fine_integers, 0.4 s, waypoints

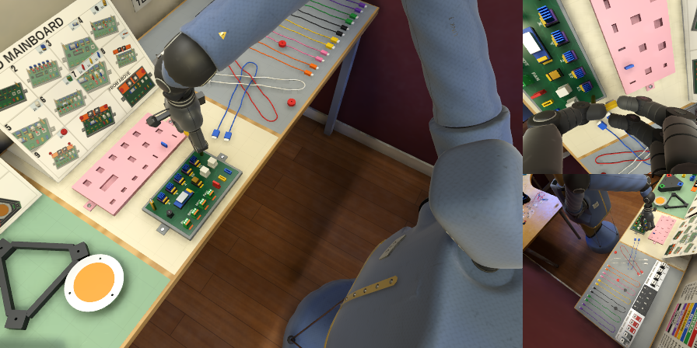R 699 -51 824, 14 -15 -98, 90 -40 19, 8, tips 0 -16 158, 15 20 160, -15 9 160. Base. Camera 235 357 1618, 27 -44 -85, -83 -56 3
69939,-5072,82408,24781,15869,568,793,0,-1634,15815,1517,1960,16026,-1517,859,15978,0,0,0

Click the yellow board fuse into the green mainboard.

60735,-3300,81402,24296,14929,2517,602,0,-1543,15737,1517,1854,15928,-1517,844,15983,6,-6,-1
